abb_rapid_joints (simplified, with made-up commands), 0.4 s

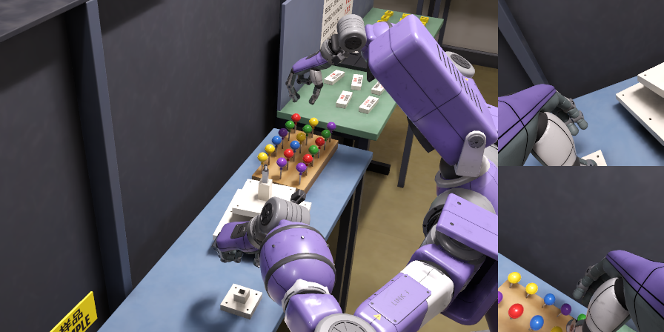R joints 134 69 -75 102 78 -81 33, 559 -329 217, 0 0 -100, 100 0 0, 28, tips 15 25 124, 24 68 125, 6 68 125, -10 40 66. L joints 138 78 -97 135 69 -62 73, 470 206 121, 2 -29 -96, -100 -7 0, 42, tips 15 -18 124, 23 -75 126, 6 -75 125, -10 -40 66. Torso joints 301. Camera 50 1063 980, 36 -75 -55, -90 -44 2
T_ROB_R: MoveAbsJ [133.8,68.9,-74.9,102.0,78.2,-81.5,32.8], v10, fine, tool0;
T_ROB_R: g_MoveTo 28.2;
T_ROB_R: Set_thumb [15.0,25.3,123.9];
T_ROB_R: Set_index [23.7,68.5,125.1];
T_ROB_R: Set_middle [6.5,68.5,124.9];
T_ROB_R: Set_ring [-9.9,40.3,66.3];
T_ROB_L: MoveAbsJ [138.4,78.4,-97.0,134.6,69.3,-62.4,72.5], v10, fine, tool0;
T_ROB_L: g_MoveTo 42.1;
T_ROB_L: Set_thumb [14.5,-18.3,124.2];
T_ROB_L: Set_index [23.5,-75.2,125.5];
T_ROB_L: Set_middle [5.9,-75.5,125.2];
T_ROB_L: Set_ring [-9.9,-40.3,65.6];
Set_torso [301.1];

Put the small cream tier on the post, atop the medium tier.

T_ROB_R: MoveAbsJ [133.9,68.9,-74.9,102.1,78.2,-81.5,32.9], v10, fine, tool0;
T_ROB_R: g_MoveTo 28.5;
T_ROB_R: Set_thumb [15.2,25.0,124.0];
T_ROB_R: Set_index [23.7,68.7,125.1];
T_ROB_R: Set_middle [6.5,68.7,124.9];
T_ROB_R: Set_ring [-9.9,40.3,66.6];
T_ROB_L: MoveAbsJ [133.4,80.4,-99.4,135.0,63.0,-58.9,71.0], v150, fine, tool0;
T_ROB_L: g_MoveTo 42.2;
T_ROB_L: Set_thumb [14.6,-18.1,124.2];
T_ROB_L: Set_index [23.2,-74.5,125.5];
T_ROB_L: Set_middle [5.8,-75.5,125.1];
T_ROB_L: Set_ring [-9.7,-40.2,64.8];
